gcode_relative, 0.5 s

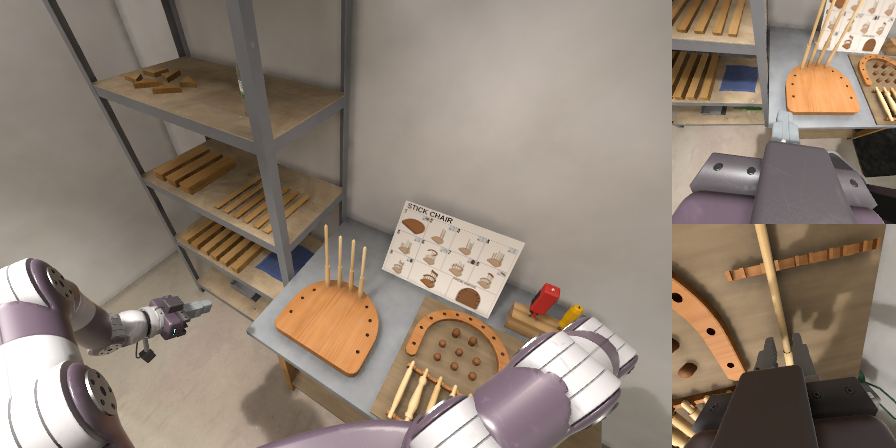R 172 -651 841, -7 -8 -99, -70 -70 10, 25. L 511 223 1074, 50 -65 -57, -81 -59 -3, 0. Base. Camera 23 -19 1772, 71 -16 -69, -22 -98 0

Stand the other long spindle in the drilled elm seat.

T1 G91 G1 X-2.0 Y-1.8 Z-25.9 A0.1 B0.1 C0.5 S24.7
T2 G91 G1 X-0.1 Y-0.1 Z0.0 A0.0 B0.0 C0.0 S0.4
